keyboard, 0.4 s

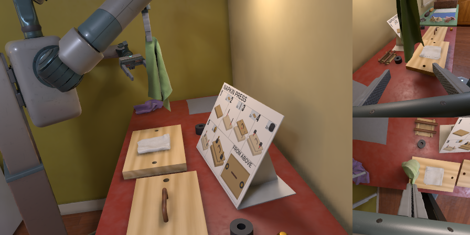R -134 104 1252, 0 100 -1, 3 -1 -100, 2. L -225 300 1448, 45 46 -76, -86 0 -51, 109. Base. Camera 565, -5 36 93, 99 14 0

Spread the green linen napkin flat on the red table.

R> w1 e15 x2
